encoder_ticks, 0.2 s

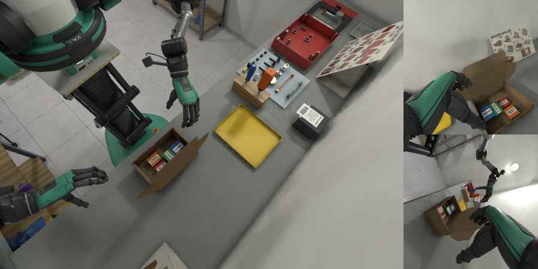R joints -5 40 22 110 100 -85 -99, 405 -295 1058, 53 30 -79, -14 95 27, 85, tips 15 -10 124, 21 91 125, 4 91 125, -13 90 121, -28 89 109. L joints 49 52 -55 123 48 -56 58, 455 48 1083, 2 -42 -91, -96 24 -13, 86, tips 15 12 123, 21 -89 125, 4 -91 125, -13 -91 121, -28 -96 107. Torso joints 378. Base. Camera 682 -169 1673, -19 33 -92, 80 60 6
1992,2502,2298,3303,3182,1081,926,85,15,-10,124,21,91,125,4,91,125,-13,90,121,-28,89,109,2602,2641,1419,3450,2597,1409,2709,86,15,12,123,21,-89,125,4,-91,125,-13,-91,121,-28,-96,107,378,0,0,2048

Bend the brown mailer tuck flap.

2075,2521,2225,3258,3208,1028,791,67,15,0,124,21,80,126,4,79,125,-13,82,122,-28,83,109,2602,2642,1447,3435,2634,1440,2733,67,15,1,125,21,-77,125,4,-79,125,-13,-79,121,-28,-86,109,378,0,0,2048
